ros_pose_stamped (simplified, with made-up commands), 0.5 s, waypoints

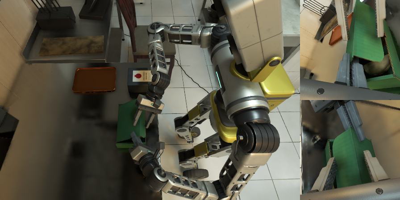R 405 78 123, 42 62 -67, 85 -1 52, 51. L 434 130 120, 39 -87 -31, -56 5 -83, 4. Base. Camera 390 385 846, -3 -51 -86, -100 4 2
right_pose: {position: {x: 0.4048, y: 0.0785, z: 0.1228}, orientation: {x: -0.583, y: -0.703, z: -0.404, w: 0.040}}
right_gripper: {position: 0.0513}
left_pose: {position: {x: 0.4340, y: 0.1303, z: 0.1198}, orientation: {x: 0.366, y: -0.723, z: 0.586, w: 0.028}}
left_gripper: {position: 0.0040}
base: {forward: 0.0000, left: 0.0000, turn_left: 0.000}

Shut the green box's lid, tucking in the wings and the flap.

right_pose: {position: {x: 0.4116, y: 0.0776, z: 0.0997}, orientation: {x: -0.598, y: -0.703, z: -0.380, w: 0.063}}
right_gripper: {position: 0.0512}
left_pose: {position: {x: 0.4227, y: 0.1295, z: 0.1012}, orientation: {x: 0.303, y: -0.721, z: 0.621, w: -0.047}}
left_gripper: {position: 0.0048}
